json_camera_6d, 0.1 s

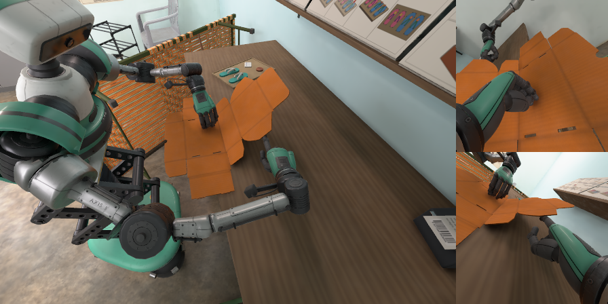R 136 43 668, 2 23 97, -7 -97 23, 0, tips 39 83 86, 27 143 96, 6 40 64, -10 38 58, -22 38 54. L -96 -108 841, 11 72 69, -35 -62 70, 0, tips 14 -57 118, 22 -49 123, 5 -43 120, -13 -55 121, -27 -57 109. Base. Camera 1369, -4 -66 -75
{"right": {"position": [0.136, 0.043, 0.668], "rotation": [-0.997, 0.076, 0.001, -0.074, -0.970, 0.230], "gripper": 0.000, "thumb": [0.039, 0.083, 0.086], "index": [0.027, 0.143, 0.096], "middle": [0.006, 0.040, 0.064], "ring": [-0.010, 0.038, 0.058], "little": [-0.022, 0.038, 0.054]}, "left": {"position": [-0.096, -0.108, 0.841], "rotation": [-0.929, 0.320, -0.186, -0.354, -0.618, 0.702], "gripper": 0.000, "thumb": [0.014, -0.057, 0.118], "index": [0.022, -0.049, 0.123], "middle": [0.005, -0.043, 0.120], "ring": [-0.013, -0.055, 0.121], "little": [-0.027, -0.057, 0.109]}, "base": [0.000, 0.000, 0.000]}

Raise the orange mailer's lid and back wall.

{"right": {"position": [0.135, 0.052, 0.648], "rotation": [-0.997, 0.075, -0.001, -0.073, -0.970, 0.232], "gripper": 0.000, "thumb": [0.039, 0.083, 0.086], "index": [0.027, 0.143, 0.097], "middle": [0.006, 0.040, 0.064], "ring": [-0.010, 0.038, 0.058], "little": [-0.022, 0.038, 0.054]}, "left": {"position": [-0.095, -0.098, 0.855], "rotation": [-0.929, 0.315, -0.192, -0.356, -0.627, 0.693], "gripper": 0.000, "thumb": [0.015, -0.040, 0.124], "index": [0.022, -0.055, 0.126], "middle": [0.004, -0.054, 0.125], "ring": [-0.013, -0.054, 0.121], "little": [-0.027, -0.057, 0.109]}, "base": [0.000, 0.000, 0.000]}
